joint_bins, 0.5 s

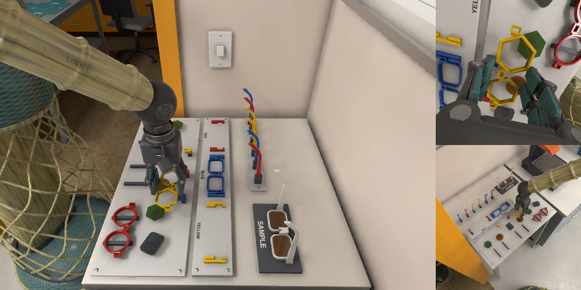R joints 124 25 34 108 -65 -47 -50, 706 -131 61, 0 1 -100, -95 -30 0, 53. Torso joints 736. Base. Camera 990 -555 592, -26 72 -64, 94 34 0

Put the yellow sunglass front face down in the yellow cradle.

105 131 140 68 146 103 74 106 128 128 128 128
